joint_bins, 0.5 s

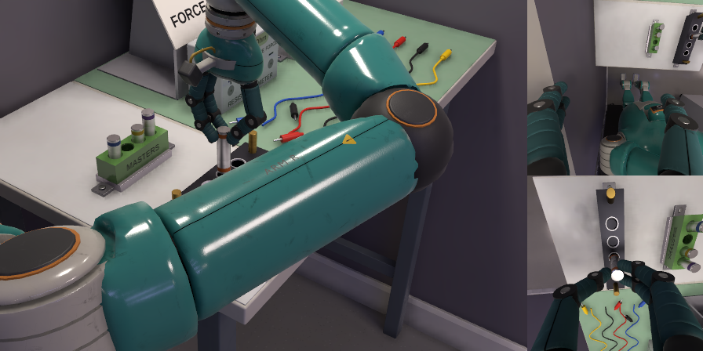R joints 108 50 -58 97 97 -101 -18, 496 -77 114, 1 6 -100, 0 100 6, 7, tips 0 -13 144, 12 11 146, -12 12 146. L joints 168 -11 101 97 -134 -115 29, 366 243 366, 0 0 -100, 0 -100 0, 126, tips 0 75 145, 12 -74 147, -12 -74 147. Torso joints 416. Camera -134 -535 612, 68 43 -59, 55 -83 3

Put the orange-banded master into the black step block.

122 130 122 133 124 138 128 0 128 128 128 128 128 128 128 128 128 128 128 128 128 128 128 128 255 128 128 128 128 128 128 128 128 128 128
